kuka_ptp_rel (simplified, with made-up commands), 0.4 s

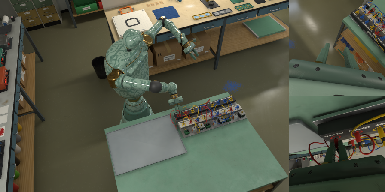R joints 100 -5 -136 89 -148 104 -63, 509 -109 67, 55 -57 -61, 72 70 0, 10. L joints 51 93 -48 130 78 -60 59, 459 387 240, 70 -7 -71, -9 -100 1, 40. Torso joints 390. Base. Camera 912 -1156 1640, -36 53 -77, 88 47 -9

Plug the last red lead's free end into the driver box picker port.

R: PTP_REL {A1 -0.88, A2 0.37, A3 0.12, A4 -0.59, A5 -0.15, A6 -0.81, A7 0.40}
R: GRIP(0.0)
L: PTP_REL {A1 0.02, A2 -0.16, A3 0.04, A4 -0.10, A5 0.06, A6 -0.16, A7 -0.02}
